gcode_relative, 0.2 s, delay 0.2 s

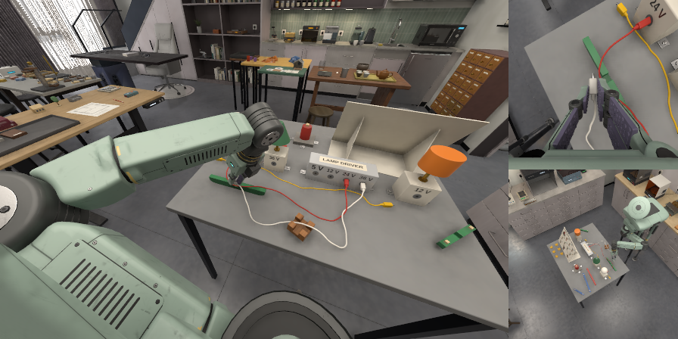R 557 251 94, 12 41 -91, 91 -41 -7, 13. Base. Camera 232 34 484, 67 31 -67, 41 -91 0

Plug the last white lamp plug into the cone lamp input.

G91 G1 X15.4 Y-12.7 Z0.7 A0.5 B0.5 C-8.3 S0.0
